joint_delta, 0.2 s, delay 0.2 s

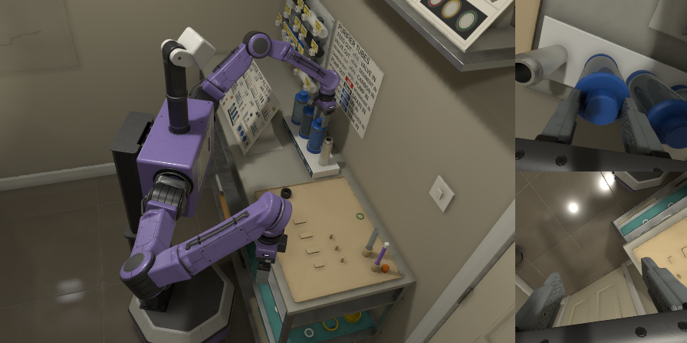R joints 169 78 43 108 -1 -156 95, 380 -409 400, 0 0 -100, 0 100 0, 94. L joints 144 32 -4 81 -7 -70 45, 533 464 204, 0 0 -100, -58 82 0, 50. Torso joints 825. Base. Camera 376 -1026 1366, -4 70 -72, 99 13 7

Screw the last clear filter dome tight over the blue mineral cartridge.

R500500500500500501500500 L501499496501505504501464 B500500500
